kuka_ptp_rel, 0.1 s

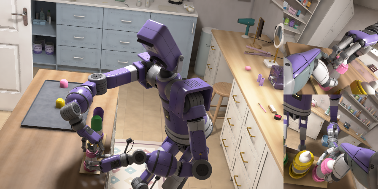R joints 108 2 -86 50 119 -87 -87, 505 84 104, 0 -1 -100, -69 72 -1, 51, tips 14 13 125, 24 78 125, 6 78 125, -10 40 66. L joints 23 36 -26 120 -1 -28 112, 504 88 57, 47 -83 -31, -87 -49 0, 49, tips 15 -13 124, 23 -77 125, 6 -78 125, -10 -42 56. Torso joints 439. Base. Camera 1104 1381 1155, -48 -75 -46, -86 49 10

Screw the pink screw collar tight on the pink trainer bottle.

R: PTP_REL {A1 0.94, A2 4.34, A3 -2.13, A4 8.43, A5 -2.83, A6 9.14, A7 13.65}
R: GRIP(33.3)
R: SET_thumb({thumb_x 0.5, thumb_y 6.5, thumb_z -1.0})
R: SET_index({index_x -0.4, index_y -3.6, index_z -0.1})
R: SET_middle({middle_x -0.2, middle_y -3.5, middle_z -0.6})
R: SET_ring({ring_x 0.0, ring_y 0.0, ring_z -1.0})
L: PTP_REL {A1 -0.02, A2 0.09, A3 0.06, A4 0.03, A5 0.07, A6 0.05, A7 0.04}
L: GRIP(34.5)
